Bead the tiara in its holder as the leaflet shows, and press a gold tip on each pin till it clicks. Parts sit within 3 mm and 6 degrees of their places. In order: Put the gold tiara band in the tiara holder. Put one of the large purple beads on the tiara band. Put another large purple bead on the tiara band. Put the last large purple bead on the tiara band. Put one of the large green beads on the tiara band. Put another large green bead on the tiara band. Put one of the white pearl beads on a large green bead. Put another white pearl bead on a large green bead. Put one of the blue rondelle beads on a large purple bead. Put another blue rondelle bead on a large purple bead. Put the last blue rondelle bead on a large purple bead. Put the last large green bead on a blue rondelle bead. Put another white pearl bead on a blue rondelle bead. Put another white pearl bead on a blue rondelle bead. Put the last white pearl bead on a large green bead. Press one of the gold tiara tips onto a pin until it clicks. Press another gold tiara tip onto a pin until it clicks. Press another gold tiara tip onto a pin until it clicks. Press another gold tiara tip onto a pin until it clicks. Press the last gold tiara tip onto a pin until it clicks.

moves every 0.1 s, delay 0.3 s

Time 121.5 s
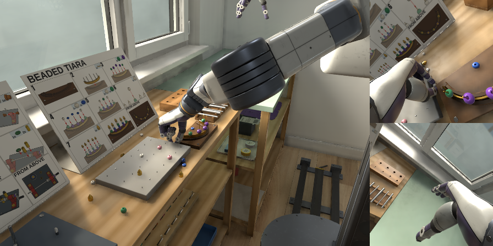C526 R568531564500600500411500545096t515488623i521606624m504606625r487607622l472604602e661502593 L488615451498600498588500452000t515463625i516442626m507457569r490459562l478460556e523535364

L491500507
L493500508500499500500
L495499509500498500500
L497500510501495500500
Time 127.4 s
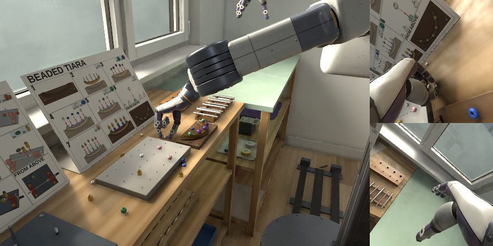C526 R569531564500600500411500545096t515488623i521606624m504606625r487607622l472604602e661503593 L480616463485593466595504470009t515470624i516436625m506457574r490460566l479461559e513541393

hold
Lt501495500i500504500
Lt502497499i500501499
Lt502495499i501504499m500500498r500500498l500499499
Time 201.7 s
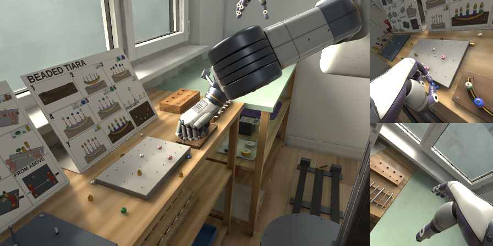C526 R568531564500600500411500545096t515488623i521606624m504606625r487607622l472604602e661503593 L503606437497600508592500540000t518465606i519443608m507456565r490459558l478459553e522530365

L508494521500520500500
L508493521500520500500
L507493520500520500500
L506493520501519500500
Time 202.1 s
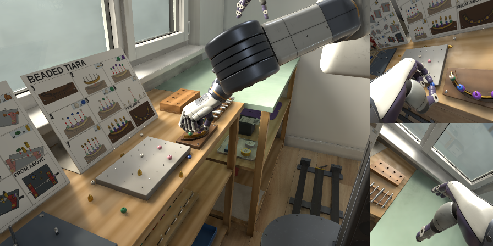C526 R568531564500600500411500545096t515488623i521606624m504606625r487607622l472604602e661503593 L506603445499600509599500515000t518465606i519444608m507456565r490459558l478459553e520528366

L507493521501519500500
L507494521501519500500
L507494521500520500500
L507493520500519500500e495491505
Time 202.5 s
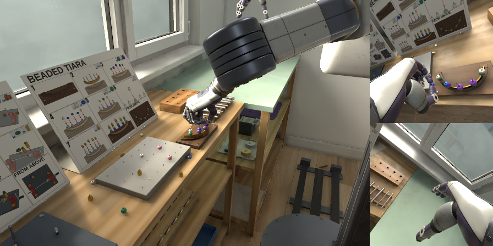C526 R568531564500600500411500545096t515488623i521606624m504606625r487607622l472604602e661503593 L509601452501600509599500488000t518465606i519444608m507456565r490459558l478459553e520527367

L507493520501519500500
L506495518501519500500
L505496515500519500500
L504497512500519500500
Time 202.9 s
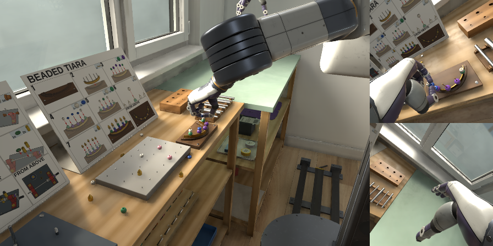C526 R568531564500600500411500545096t515488623i521606624m504606625r487607622l472604602e661503593 L511598461503600508593500463000t518465606i519444608m507456565r490459558l478459553e518524369

L503499509500517500500
L504503511500512500500
L505506514501507500500t501497499i501504497r500499499
L505511513501504500500
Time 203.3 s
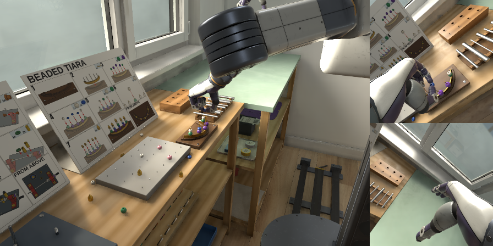C526 R568531564500600500411500545096t515488623i521606624m504606625r487607622l472604602e661503593 L513597466505600507582500443000t518465606i519443608m507456565r490459558l478459553e517523370

L502513508
L501511503
hold
hold
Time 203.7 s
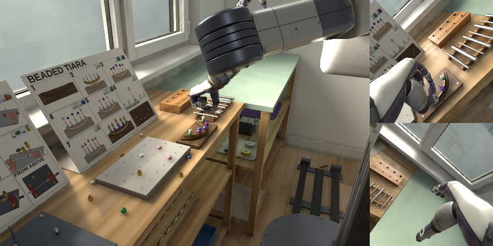C526 R568531564500600500411500545096t515488623i521606624m504606625r487607622l472604602e661503593 L515599471505600507574501433000t518465606i519444608m507456565r490458557l478459553e516525373

hold
L500502500
L499505500e499500504
L499507500
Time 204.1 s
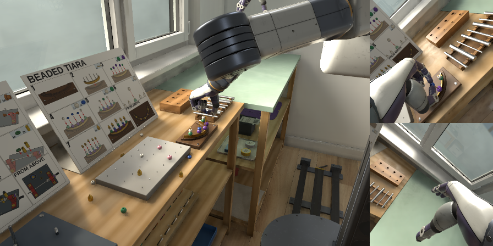C526 R568531564500600500411500545096t515488623i521606624m504606625r487607622l472604602e661503593 L515601471505600507574501433000t519465606i519444607m507456565r490458557l478459553e516526373

L499506500
L500508500
L500510500
L500513500
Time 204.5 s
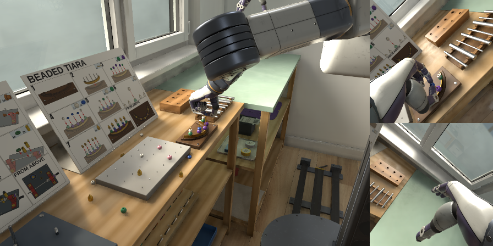C526 R568531564500600500411500545096t515488623i521606624m504606625r487607622l472604602e661503593 L515603471506600507574501433000t519465606i519444607m507456565r490458557l478459553e515526374

L500513500t500497499i500503498
L500509500t500499500i500501500
L500504500t500501500i500499500
Lt500504501i500497500
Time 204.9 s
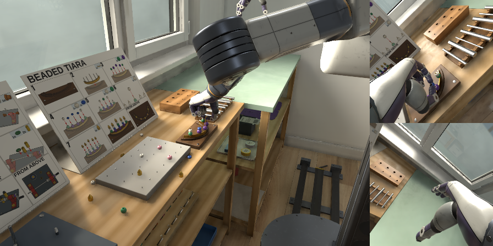C526 R568531564500600500411500545096t515488623i521606624m504606625r487607622l472604602e661503593 L515608471506600507574501433000t519465606i519444607m507456565r490458557l478459553e516529375

Lt500506501i500495500
Lt499505500i499493500m500501504r500501504l500501502
Lm500500506l501502503
Lt499500499i499497500m500501507l501501505
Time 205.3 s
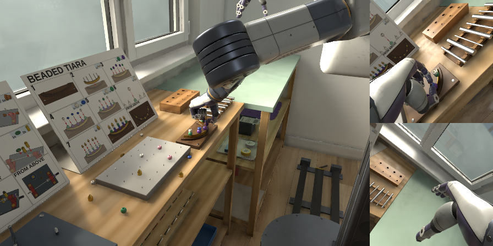C526 R568531564500600500411500545096t515488623i521606624m504606625r487607622l472604602e661503593 L515609471506600507574501433005t519469607i519441608m507456565r490458557l478459553e516529375

Lm499500505r500500502
Lm499500504r500500502l500500503
Lr500500502
Lr500500502l500500502
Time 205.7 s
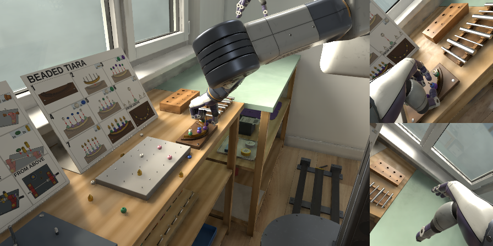C526 R568531564500600500411500545096t515488623i521606624m504606625r487607622l472604602e661503593 L515609471506600507574501433010t518471606i518436608m507457571r490459561l479461556e516529375

Lr500500502
hold
L500496500r500501501
L500489500r500501501
L499479498
L497471492r500500501e503481488
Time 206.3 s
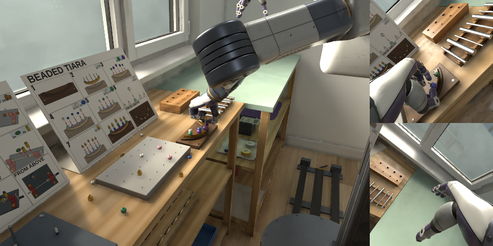C526 R568531564500600500411500545096t515488623i521606624m504606625r487607622l472604602e661503593 L515609471506600507574501433009t518471606i518436608m506457574r490459565l479461560e516529375

L496472488499496500500e503480487
L496484488499489500500
L497495490500483499500
L497501491500480499500
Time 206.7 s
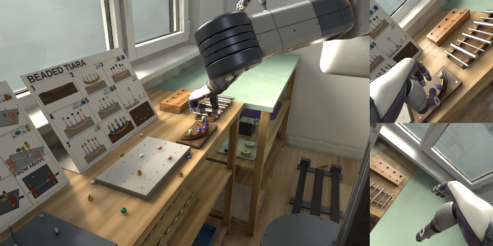C526 R568531564500600500411500545096t515488623i521606624m504606625r487607622l472604602e661503593 L514599469505600507575501434009t518471606i518436608m506457574r490460566l479461560e516523371

L496501490500480500500
L497503488499480500500
L496503487500480500500
L495504486500480500500
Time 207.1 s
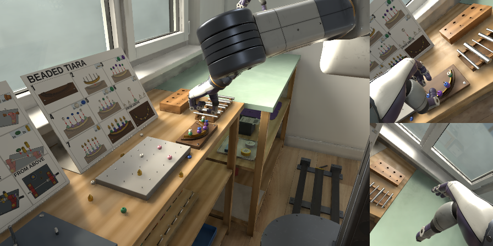C526 R568531564500600500411500545096t515488623i521606624m504606625r487607622l472604602e661503593 L513598465504600508589500454009t517471606i518436608m506457574r490460566l479461560e517525371

L494504485500480500500
L495505484499480500500e499504504
L495505484499480500500
L495505485499480500500
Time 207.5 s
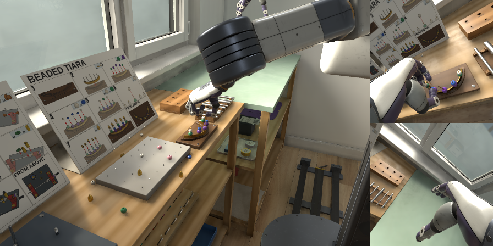C526 R568531564500600500411500545096t515488623i521606624m504606625r487607622l472604602e661503593 L511599460502600509598500479009t517471606i518436608m506457574r490460566l479461560e517528371

L495505485499480500500
L495505485500480500500
L494504484500480500500
L495505484500480500500
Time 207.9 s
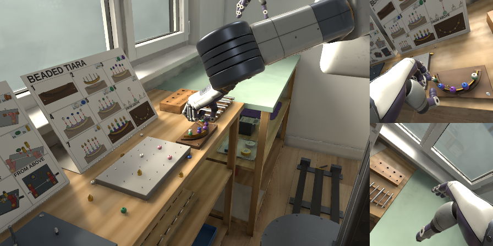C526 R568531564500600500411500545096t515488623i521606624m504606625r487607622l472604602e661503593 L509601454500600509600500506009t517471606i518436608m506457574r490460566l479461560e517530372

L495504485499480500500e498502504
L495505485499481500500
L494504485499480500500
L495505484500480500500
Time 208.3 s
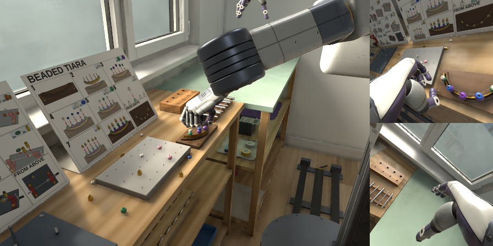C526 R568531564500600500411500545096t515488623i521606624m504606625r487607622l472604602e661503593 L507603447497600509595500532009t517471606i518436608m506457574r490460566l479461560e517532373

L495505485500480500500
L495505485500480500500
L495504487499480500500
L496504489500480500500
